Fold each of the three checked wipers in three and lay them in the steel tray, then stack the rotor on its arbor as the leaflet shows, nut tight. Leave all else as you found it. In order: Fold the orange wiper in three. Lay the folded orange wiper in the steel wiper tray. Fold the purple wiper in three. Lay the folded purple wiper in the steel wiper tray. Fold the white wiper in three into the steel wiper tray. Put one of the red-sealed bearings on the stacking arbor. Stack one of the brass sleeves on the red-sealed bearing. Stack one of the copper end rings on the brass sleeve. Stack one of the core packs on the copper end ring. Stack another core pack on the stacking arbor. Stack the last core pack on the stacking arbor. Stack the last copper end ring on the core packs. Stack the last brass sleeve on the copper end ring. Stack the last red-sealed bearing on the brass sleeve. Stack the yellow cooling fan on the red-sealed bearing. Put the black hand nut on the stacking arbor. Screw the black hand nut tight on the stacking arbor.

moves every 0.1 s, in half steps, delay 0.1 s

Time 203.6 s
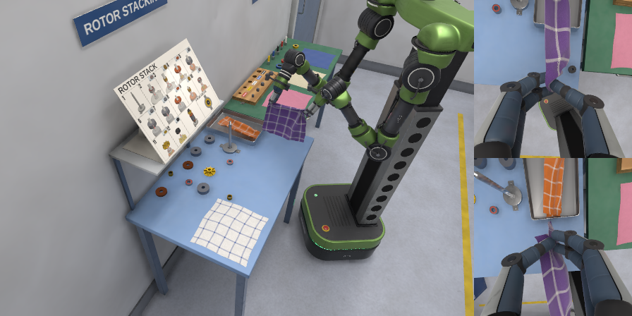C544 R547725578476596512544500590000t500495642i512506644m488506644e631727605 L589725558461590520544499590000t500504641i512491645m488496643e662732506

hold
Re488514496 Le485516506
R502500500
hold
hold
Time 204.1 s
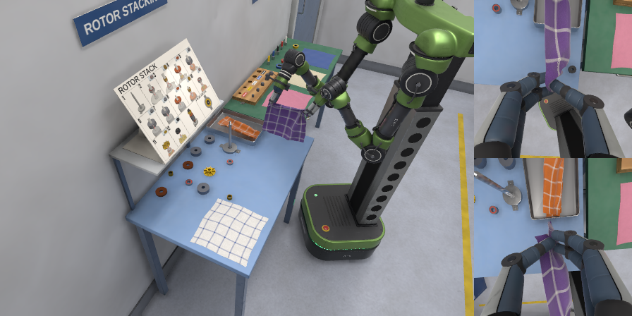C544 R547725578476596512544500590000t500495642i512506644m488506644e628731604 L589725558461590520544499590000t500504641i512491645m488496643e658737507

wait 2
R502502500 L504502501
R502504500 L504506501
R502508500 L502510500
R502514500 L502514498
R502520498502500500500 L502520498500500498500
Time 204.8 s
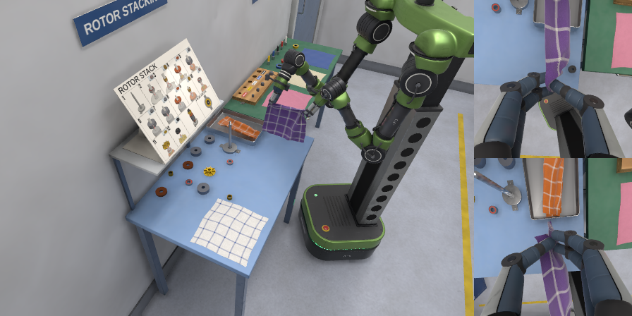C544 R547725578476596512544500590000t500495642i512506644m488506644e628731605 L589726558461590520544499590000t500504641i512491645m488496643e659737507

R502524498 L502524498
R503530496 L500530498
R503534496502500500500 L501534496500500498500
R501538494504500501500 L501538494501502496500
R499540492 L499540494
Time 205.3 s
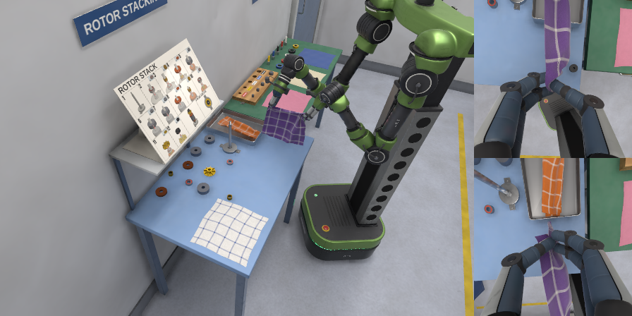C544 R547731578476596513544499590000t500495642i512506644m488506644e631732605 L589731558462590520544499590000t500504641i512491645m488496643e662737506

R496542489504500499500 L498542490503502494500
R494540485504500499500 L494540485503502494500
R490538474506502499500 L490538476503502492500
R487536466506502499500 L485536467503502492500
R484534461506502499500 L484534461503502492500
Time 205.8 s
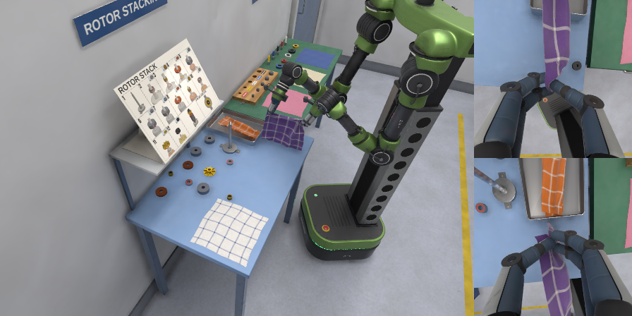C544 R546739575477596516544495590000t500495642i512506644m488506644e634733605 L588739555466592522545496589000t500504641i512491645m488496643e666737504

R482532459507502497500 L482532459503502494500
R482532459 L482532459503502494500
R482532461 L484532461
R484532463 L482532461499500496500
R484532463 L484532463499500496500
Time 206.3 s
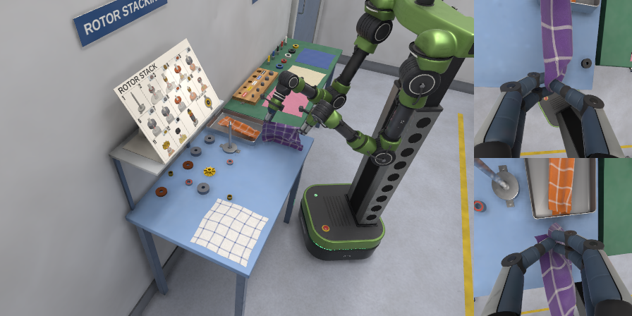C544 R542746567479596520545491589000t500495642i512506644m488506644e632732601 L584746547471592524546491588000t500504641i512491645m488496643e667737504

R484532463 L484532463499500496500
R484532461500500500500 L484534461499500496500
R484532461 L482532461499500496500
R484532461502500500500 L482532463
R484532463 L484532463497500495500
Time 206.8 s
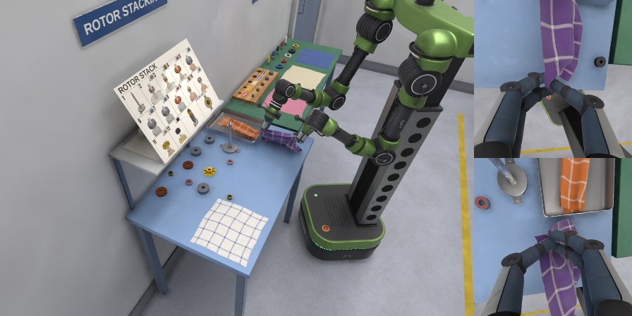C544 R538753560479596521545491589000t500495642i512506644m488506644e629731599 L580753539474593524546490588000t500504641i512491645m488496643e666737504

R484534463 L484532463
R484534463498500502500 L484534463496500497500
R483534465 L484534463496498497500
R485534465 L483534465
R485534465498498502500 L483534465494498497500
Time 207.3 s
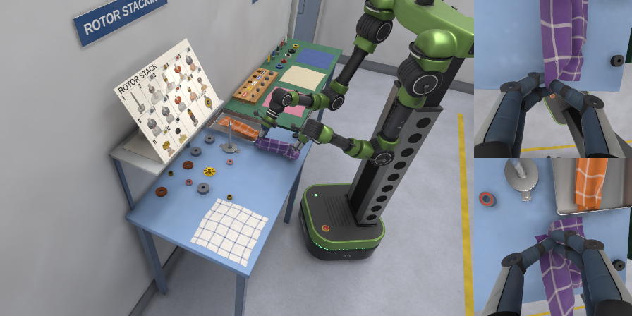C544 R534760552479596521545490589000t500495642i512506644m488506644e627729595 L577760532476594523546491588000t500504641i512491645m488496643e664737504

R484534463 L485534465
R484532463496498501500 L483534465494500499500
R484532463 L483534465
R485532465496500501500 L484534463494500499500
R484532463495498503500 L484532463494498497500
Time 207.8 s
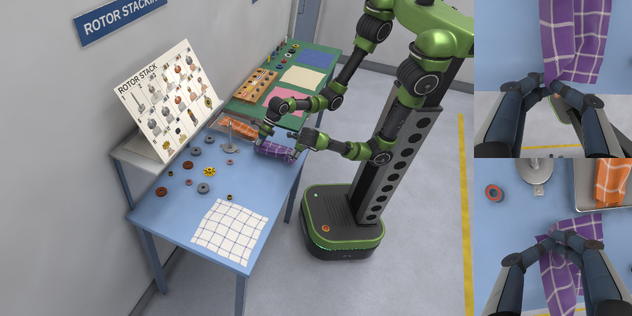C544 R531767544479596519545492589000t500495642i512506644m488506644e624727592 L573767524477595520545492589000t500504641i512491645m488496643e661737503

R484532463 L484532463494498497500
R484532463 L482530463494498497500
R482530463495500503500 L482530463494498497500
R482528461 L482528461494500497500
R482528461495498503500 L482528461492500497500t500484491
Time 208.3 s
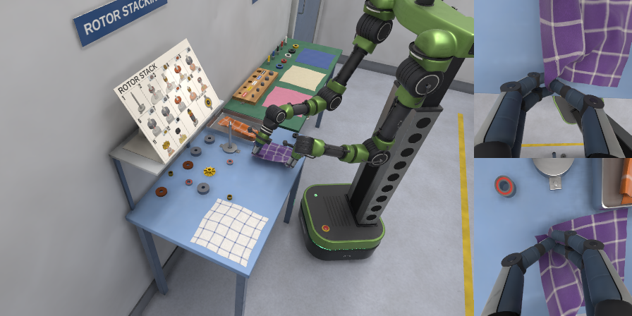C544 R527774537477596517544494589000t500495642i512506644m488506644e621725589 L569774517479596516544495590000t500504641i512491645m488496643e657737502

R484524461 L482524461492500497500
R484522463496498501500 L482520463
R485516465496498501500 L485518465494498499500
R487512468495498503500 L487514468494498499500
R488508472 L486510472
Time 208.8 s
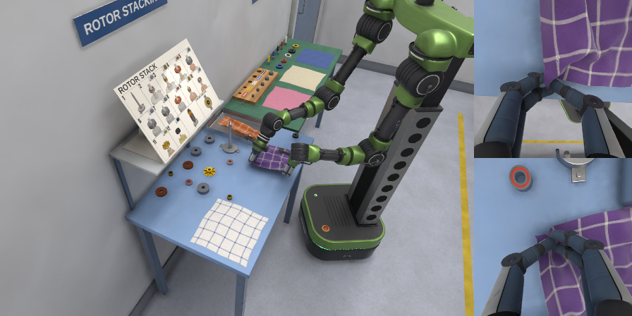C544 R523779529476596515544497590000t500495642i512506644m488506644e616721584 L565779508481597513544497590000t500504641i512491645m488496643e653736501

R490508474496500501500 L490508474496498499500
R491504480496500501500 L491506480
R492504485 L492504485496500501500
R496502489 L494502489
R497500493 L497500493
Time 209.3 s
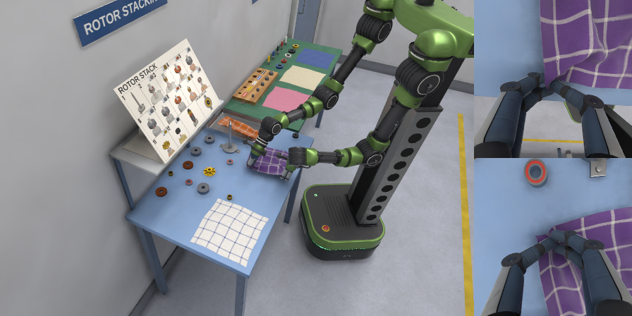C544 R521781523475596513543499590000t500495642i512506644m488506644e613718581 L563781503481598510543499590000t500504641i512491645m488496643e650736500

hold
hold
L502498500
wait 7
Rt500515492i500487495m500487494 Lt500486492i500515493m500510495
R500498500t500510496i500492497m500491497 L500498500t500492496i500511496m500506498
Rt500508497i500494498m500493498 L500498498500500502500t500494498i500509497m500504499
R498498498t500504498i500497498m500496498 L499498496t500497499i500506498m500501499
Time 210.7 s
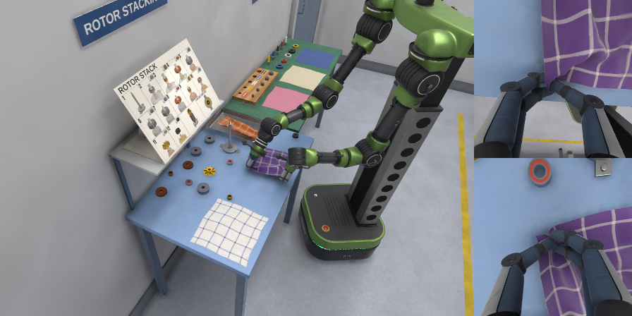C544 R520781522475596512543500590000t500494642i512506644m488506645e613717580 L562781502481598509543500590000t500504641i512491645m488496644e649736500

R499498496t500496501i500503500m500503500 L499498496499500504500t500506502i500498500m500495501
R497498493t500487503i500511502m500511502 L499498494499498506500t500514503i500490501m500488502
R497496491t500489503i500508502m500508502 L501498492496498510500t500512504i500493502m500492502
R495496491t500485502i500514501m500514501 L504498488496498512500t500515502i500487501m500486501
R493496491t500495500i500505500m500505500 L506496485498498516500t500506501i500495501m500494501
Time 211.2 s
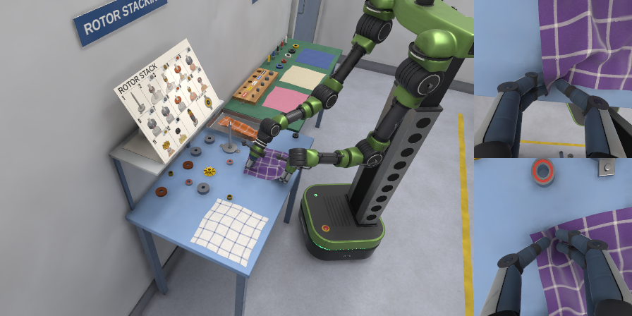C544 R519781521475596512543500590012t500485645i512514646m488514646e611716579 L562781500478597508543502590012t500515645i512486646m488486646e650736500

R489492494t500490500i500510500m500511500 L519494481499494518500t500510500i500490500m500489500
R486484500t500497500i500504500m500504500 L532488479499492520500t500503500i500496500m500496500
R487470504498498500500t500492500i500508500m500508500 L535474483501492520500t500508500i500492500m500492500
R492456511498498498500t500496500i500504500m500504500 L530460492501492518500t500503500i500496500m500497500
R499446518499498496500t500494500i500506500m500506500 L525448508504492515500t500506500i500494500m500494500
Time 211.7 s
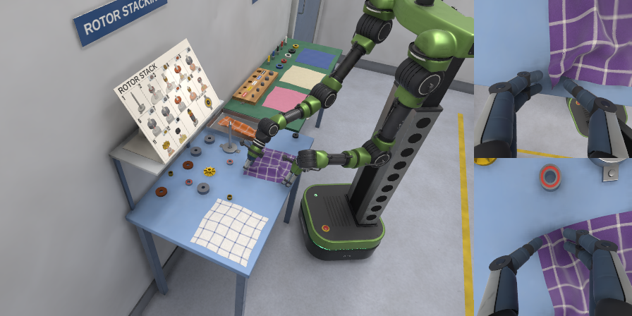C544 R517779520475596512543500590033t500474645i512524646m488525647e609714578 L565780497466594506539508592034t500526646i512476647m488475647e660737501

R506444525499498494500 L521442520504494511500t500503500m500497500
R511456530497496493500t500496500i500504500m500504500 L519456531504496503500t500504500i500496500m500496500
R515470535497496493500t500497500i500503500m500503500 L516472539503496496500t500503500i500497500m500497500
R520484542497496491500 L514488551501498492500
R523492548497498491500t500498500i500502500m500502500 L511494560500498490500t500502500i500498500m500498500
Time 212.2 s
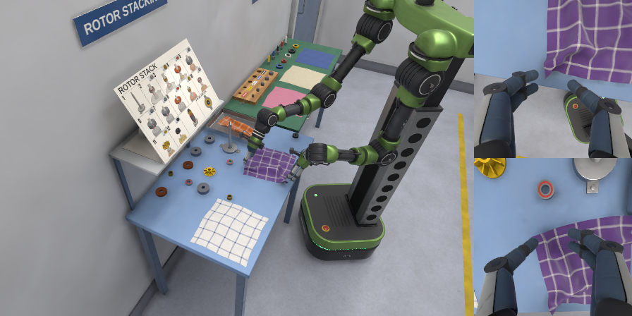C544 R518770524478597510541500591046t500468645i512531646m488531647e610716581 L569770500460591507534508594046t500532646i512469647m488469647e666737503

R526494553495498491500 L510498568500500488500
R527496559495498491500i500502500m500502500 L507498574500500488500t500502500i500498500m500498500
R527496559495496491500t500499500 L506498576500500488500
R528498557497496491500t500498500i500502500m500502500 L506498576500498486500t500502500i500498500m500498500
R526502555498498490500 L505502570499500484500
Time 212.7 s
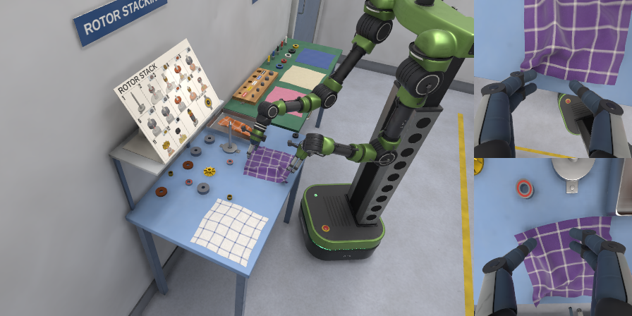C544 R522769534484598507539500592050t500466645i512533646m488533647e614721588 L570770513468594506534506594051t500535646i512467647m488467647e666737503

R523508550496498489500t500498500i500502500 L504506565497502481500i500498500m500498500
R519516546496498489500m500501500 L501516557497502479500t500501500
R516524539496498489500m500501500 L500522551497504479500t500501500
R513526534496498489500 L499524542497504481500
R512524526m500501500 L501522535498502486500
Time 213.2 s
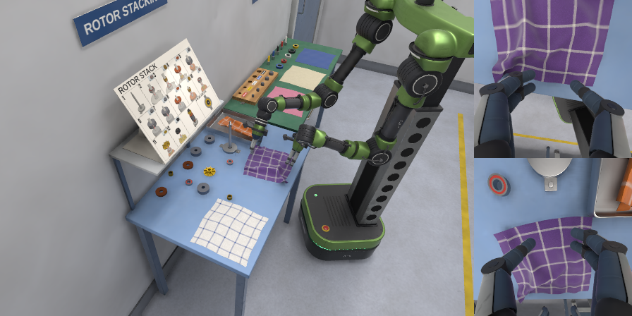C544 R527771544490599504537500593054t500464645i512535646m488535647e617724594 L571772526480598504535503594054t500536646i512465647m488465647e660737504

R509516520497498493500 L502516525500502490500
R506512513 L501510516
L503506509501500496500
L501502504
hold
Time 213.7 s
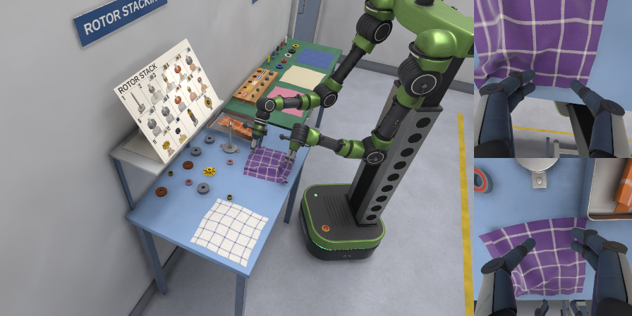C544 R528775548495600502536500593055t500464645i512535646m488535647e617725596 L571776531488599504537501593055t500536646i512465647m488465647e656737505

hold
hold
R502504500 L500504500498500498500
R502510498500500498500 L500508500497500495500
R501516496501498496500 L500516500495500493500
R499520496501498494500 L500520502493498491500
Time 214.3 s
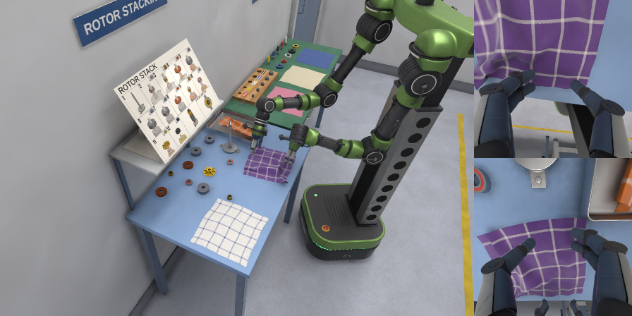C544 R528776548495600502536500593055t500464645i512535646m488535647e617725596 L571777531489599503536501593055t500536646i512465647m488465647e655737505

R497524495501496494500 L498522502494498489500
R499524496 L498524500494498489500
R499522496499498496500 L498520500494498489500
R501518496499498496500 L500518500
R500512498 L500510500497500495500
